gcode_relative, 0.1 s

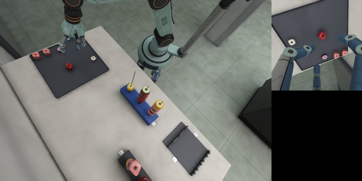R 403 -417 202, 17 -14 -98, 21 -96 17, 69, tips 0 -12 146, 50 29 147, -50 29 147. Base. Camera 773 -45 743, -44 0 -90, -32 93 16

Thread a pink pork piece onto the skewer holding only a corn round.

G91 G1 X-3.0 Y-26.5 Z-10.2 A-1.8 B-2.0 C-1.0 S69.3
